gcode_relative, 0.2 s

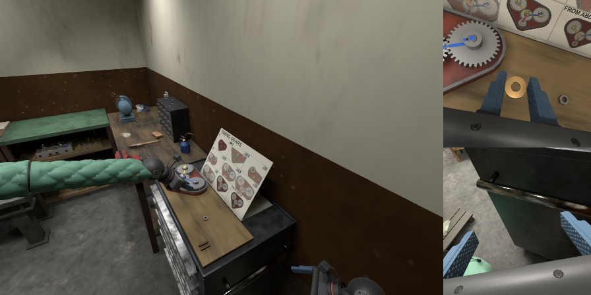R 515 -202 9, 35 74 -57, 92 -40 4, 110. L 852 201 128, 43 -51 -74, -77 -64 0, 29. Base. Camera 151 7 728, 87 5 -49, 6 -100 0

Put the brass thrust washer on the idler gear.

T2 G91 G1 X43.2 Y19.8 Z-0.4 A-0.1 B0.1 C0.0 S0.3
